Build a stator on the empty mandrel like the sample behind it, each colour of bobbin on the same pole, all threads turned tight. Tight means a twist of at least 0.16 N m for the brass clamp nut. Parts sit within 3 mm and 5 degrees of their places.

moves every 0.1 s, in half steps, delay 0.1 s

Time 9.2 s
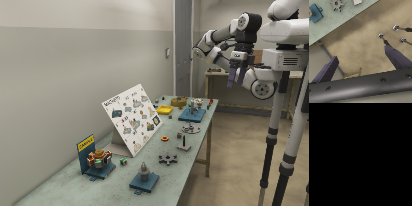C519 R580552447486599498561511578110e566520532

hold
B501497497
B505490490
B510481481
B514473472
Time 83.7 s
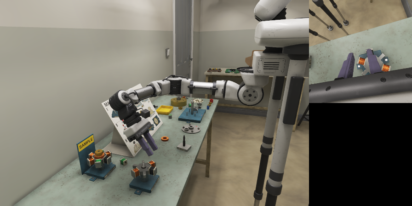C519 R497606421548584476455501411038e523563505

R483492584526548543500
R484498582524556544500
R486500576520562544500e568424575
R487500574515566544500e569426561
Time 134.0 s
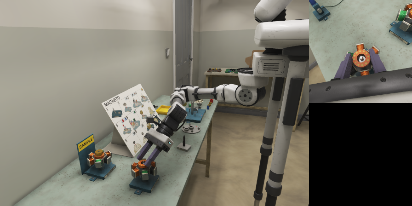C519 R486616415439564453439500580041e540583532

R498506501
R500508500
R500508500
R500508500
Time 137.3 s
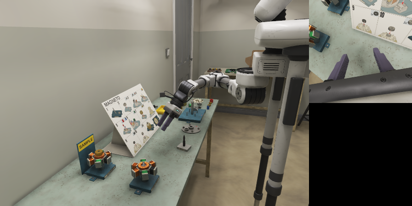C519 R505611483443578477476511596060e599570565

R536506626503532488500
R536506626504532489500
R536506624504532489500
R536508624502532490500e579480485
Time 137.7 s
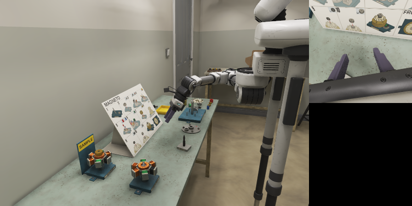C519 R513612510446584491499511599060e621567565

R536508626503534492500e573482483
R538506625506534493500e564490482
R538506625506534495500e555496482
R536508624505534498500e549498483
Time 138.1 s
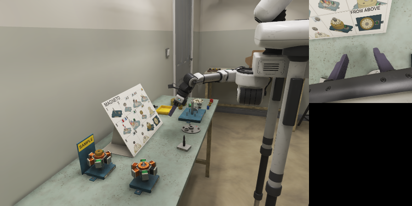C519 R521613537451587505523508597060e637565562

R536510626505532498500
R538510625505532498500
R538510625506534499500
R537510623507536501500
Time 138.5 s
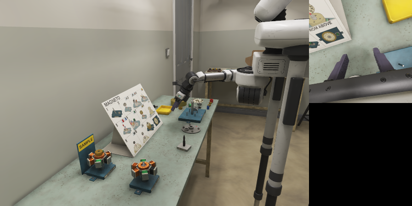C519 R528615563455587519546504589060e646564558

R536512624508534503500
R536512624509534505500
R537514623509530505500
R537518623507526506500
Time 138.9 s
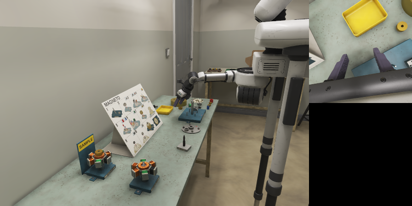C519 R536618590460585534566501575060e650566556

R537524623506520504500
R532530617506514504500
R526542593503508503500
R518550564
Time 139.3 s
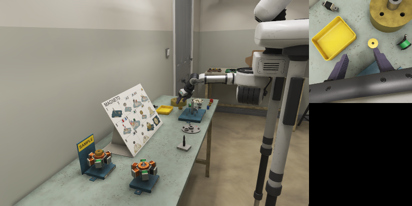C519 R544623615464582543577500564060e650571556

R508540534
R502526510
hold
hold
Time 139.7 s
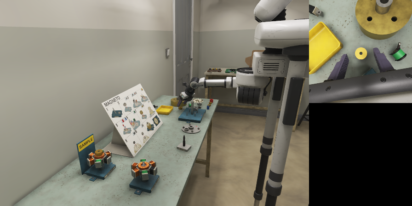C519 R546631624464582544578500563060e649576556

R497500499
hold
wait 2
R494506507
R490512513
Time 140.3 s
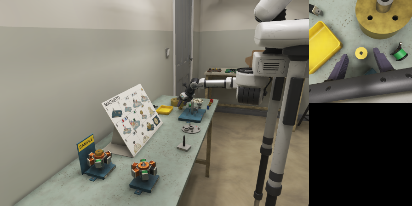C519 R546631624464582544578500563060e649576557

R490516513
R493518510502502499500
R498518505
R499518503
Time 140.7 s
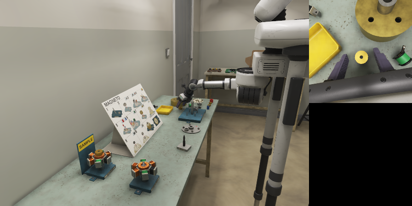C519 R544634627464582545578500562060e646578558

R501514502
R500510500
hold
hold
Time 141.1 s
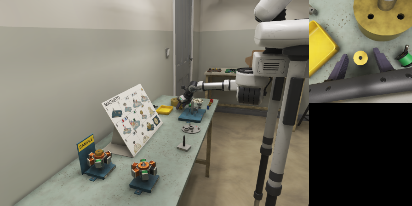C519 R544637627465582545578500562060e646579558

R498500501500500500460
R498500501500500500460
R500500500500500500460
hold
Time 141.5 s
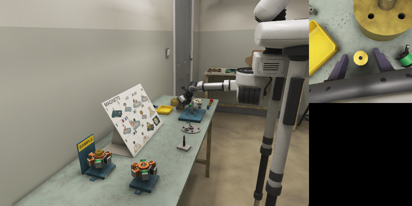C519 R544638627465582545578500562060e645580558

hold
R500500500500500500460
R500500500500500500464
hold
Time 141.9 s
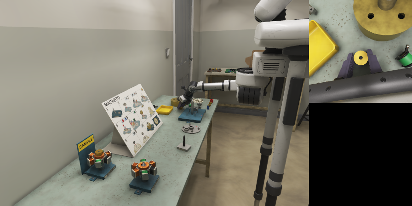C519 R544638627465582545578500562031e645580558

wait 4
R500492500
R498480496
R495458485
R492442466500498500500
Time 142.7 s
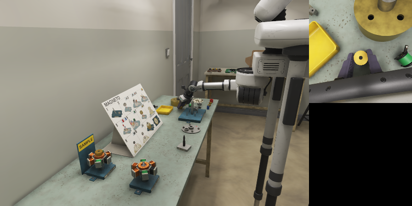C519 R544636627465582545578500562031e646579558

R483438433499494498500
R475444404498492496500
R471456386496488495500
R469464380495482494500
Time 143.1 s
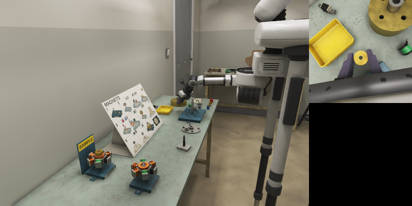C519 R541624614464582544576499565031e648572557

R467474377493474490500
R467476377495470489500e487466506
R466480375493466490500e485464507
R468482374494466492500e477472508
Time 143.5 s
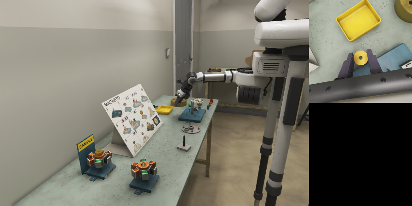C519 R534617588462586535564497576031e647565558

R466484375494466492500
R466484375495468494500
R466484375494468496500
R468486374494468496500
